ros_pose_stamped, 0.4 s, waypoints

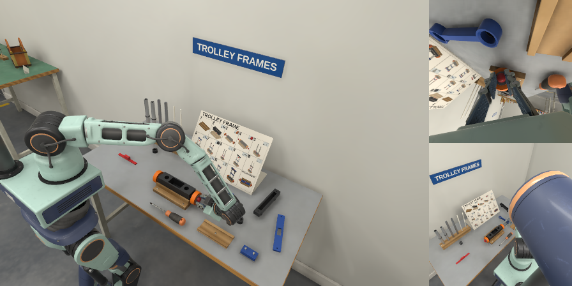R 406 -314 49, 35 72 -60, -87 0 -50, 23. Base. Camera -261 -759 974, 69 41 -60, 55 -83 6
pose: {position: {x: 0.4057, y: -0.3137, z: 0.0494}, orientation: {x: -0.700, y: 0.557, z: 0.098, w: 0.436}}
gripper: {position: 0.0226}
base: {forward: 0.0000, left: 0.0000, turn_left: 0.000}

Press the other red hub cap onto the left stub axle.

pose: {position: {x: 0.4055, y: -0.3152, z: 0.0494}, orientation: {x: -0.700, y: 0.557, z: 0.098, w: 0.436}}
gripper: {position: 0.0378}
base: {forward: 0.0000, left: -0.0002, turn_left: 0.000}
